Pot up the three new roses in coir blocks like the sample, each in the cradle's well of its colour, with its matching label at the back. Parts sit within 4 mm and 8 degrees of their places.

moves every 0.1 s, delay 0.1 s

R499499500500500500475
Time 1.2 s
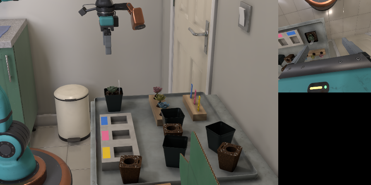C524 R467607593500600500485500599110

R504501494500496500500
R511505486500490500500
R523511473500482500500
R533516461500474500500
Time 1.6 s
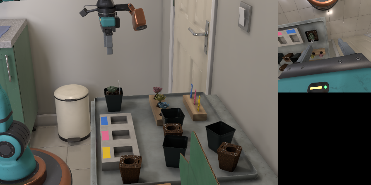C524 R469608591500600500479500598085

R541519452500468500500
R544521448500464500500
R546522446500463500500
R546522446500463499500
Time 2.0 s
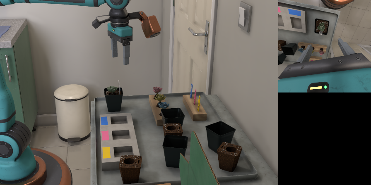C524 R482614576499600500447499585085

R546522446500463499500
R546522446500463499500
R546522446499463500500
R546523446499463500500
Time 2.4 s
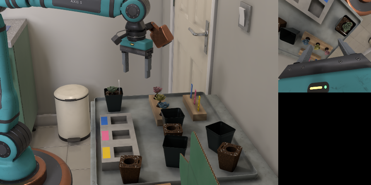C524 R497622559500600501418499557085

R546524447499463500500
R545525447500463499500
R544526449500464499500
R542527451500466499500
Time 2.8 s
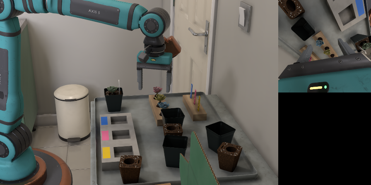C524 R512630542500600501402500519085

R536526459499471500500
R527524469499478500500
R516518481499486500500
hold
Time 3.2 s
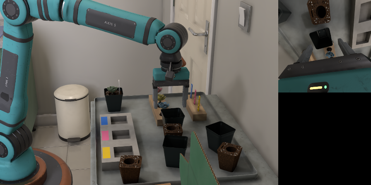C524 R524638529500600500401500488085

hold
hold
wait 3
R499497501
R498497502
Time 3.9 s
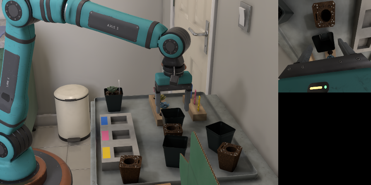C524 R525640527500600500401500484085

hold
hold
hold
hold
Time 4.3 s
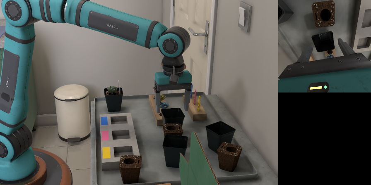C524 R525640527500600500401500484085

R500500501
R501502501
R501504502
R501505502
R500505501
R499506501
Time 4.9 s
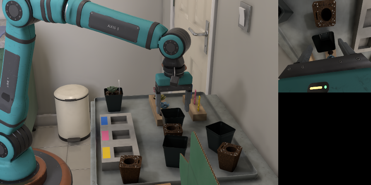C524 R525641528500600500401500484085

R499506500
R499507501
R499506501
R499505501
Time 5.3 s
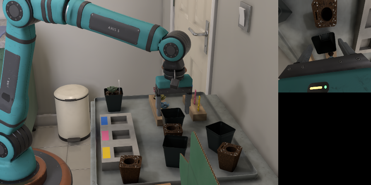C524 R525644528500600500401500484085

hold
hold
hold
R499498501500500499483
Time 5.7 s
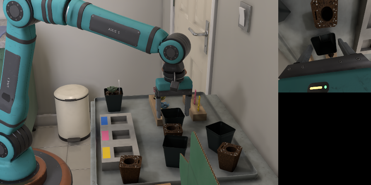C524 R525645528500600500401500484085

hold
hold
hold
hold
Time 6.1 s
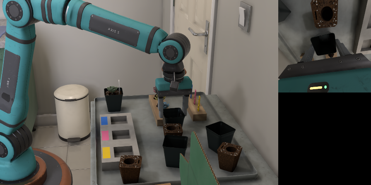C524 R525645528500600500401500484069

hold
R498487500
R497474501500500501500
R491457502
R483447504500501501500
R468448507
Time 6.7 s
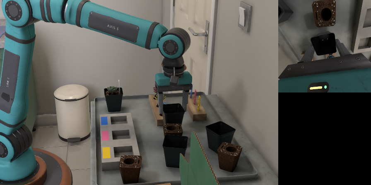C524 R525639528500600500401500484069

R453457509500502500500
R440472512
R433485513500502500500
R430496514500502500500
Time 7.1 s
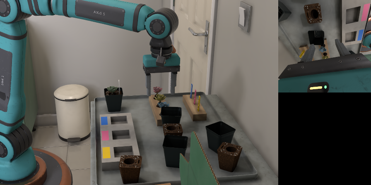C524 R512625530500600500401500486068

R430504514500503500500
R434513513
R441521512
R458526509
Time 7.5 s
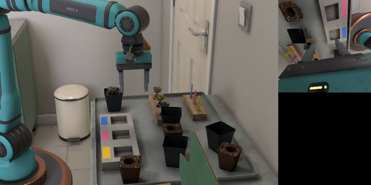C524 R491625534500600500401500488068

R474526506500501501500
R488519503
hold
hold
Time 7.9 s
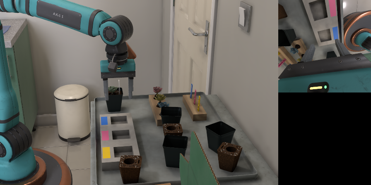C524 R480634537500600500401500489068

hold
hold
R506492499499501499517
R516487498499502499500
R533484496499504499500
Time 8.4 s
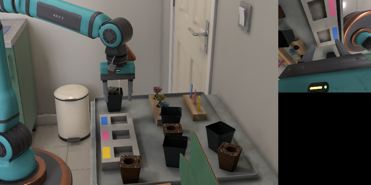C524 R480634537499600500401499490076

R548486494500506499500
R560491492500508500500
R565495491500509500500
R567500491500509500500
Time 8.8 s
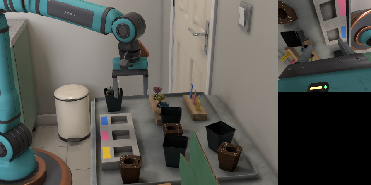C524 R493630535500600500400500495085

R565504491500509499500
R560513493500508499500
R553521494500507499500
R538525496
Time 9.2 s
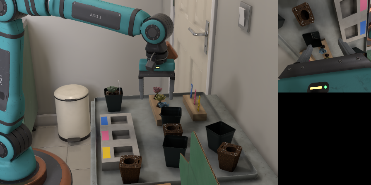C524 R514631531500600500400500505085

R523524497500503499500
R509516499
hold
R500502501
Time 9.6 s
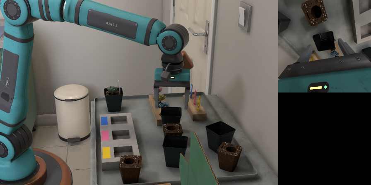C524 R524639530500600500400500510085

hold
hold
hold
R499500501
R498502502
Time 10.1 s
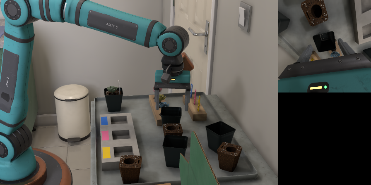C524 R525640530500600500401500510085

R498504502500500501500
R498505502
R499506501
R499506501
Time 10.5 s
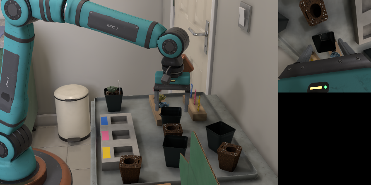C524 R524642531500600500401500510085

R499506501
R499506501
R499506501
hold
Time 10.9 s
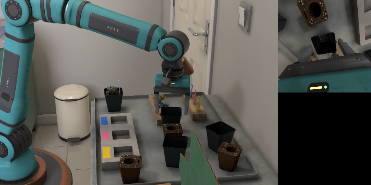C524 R524644531499600500401499510085

hold
hold
R499499500500500500483
hold
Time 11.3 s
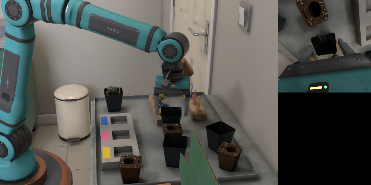C524 R524645531500600500401500510084

hold
hold
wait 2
R499487501
R499474501500500499500
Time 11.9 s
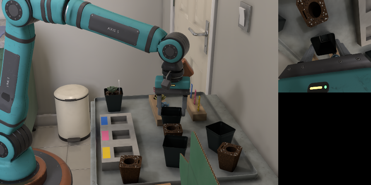C524 R524645530499600500401499510069

R497461501
R493455502
R479461503499498500500
R462470506499495500500
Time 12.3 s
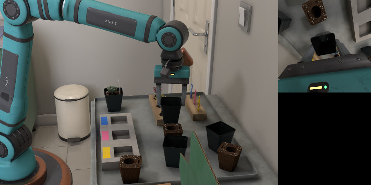C524 R524634531500600500401500510069

R444481508500493500500
R433488509500491500500
R429494509500491500500
R428499510500490500500
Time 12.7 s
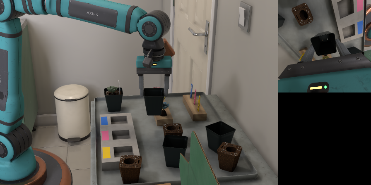C524 R507628533500600500400500502069

R430505510500491500500
R435510509500491500500
R451516507
R468519505500496501500
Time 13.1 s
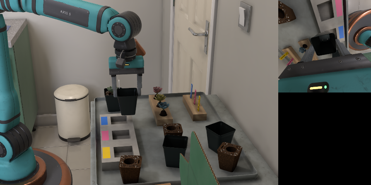C524 R485630536501600500400501492069

R484515503500498501500
hold
hold
hold
